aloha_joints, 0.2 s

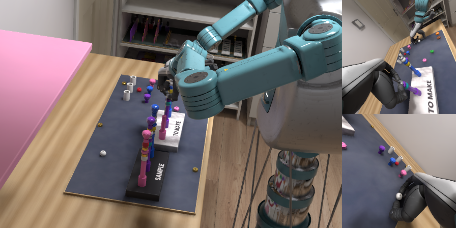R joints 35 70 -70 100 24 -25 54, 433 -376 5, 3 0 -100, 98 17 3, 13, tips 17 26 106, 18 66 107, 6 43 74. L joints 72 24 -92 109 40 -56 45, 423 -32 133, 3 -3 -100, -64 77 -4, 3, tips 18 -33 106, 18 -58 108, 7 -44 64. Torso joints 347. Base. Camera 305 1497 939, 6 -87 -49, -99 -12 10
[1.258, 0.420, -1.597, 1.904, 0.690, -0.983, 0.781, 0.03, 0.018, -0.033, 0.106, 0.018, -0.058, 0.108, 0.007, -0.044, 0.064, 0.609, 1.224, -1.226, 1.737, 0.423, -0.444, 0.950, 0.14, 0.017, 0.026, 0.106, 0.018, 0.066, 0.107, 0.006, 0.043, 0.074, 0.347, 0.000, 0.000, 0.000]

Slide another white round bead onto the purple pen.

[1.259, 0.419, -1.597, 1.901, 0.692, -0.983, 0.779, 0.06, 0.018, -0.030, 0.106, 0.018, -0.060, 0.108, 0.007, -0.044, 0.064, 0.606, 1.218, -1.225, 1.730, 0.417, -0.438, 0.953, 0.08, 0.018, 0.030, 0.106, 0.018, 0.061, 0.107, 0.006, 0.044, 0.073, 0.347, 0.000, 0.000, 0.000]
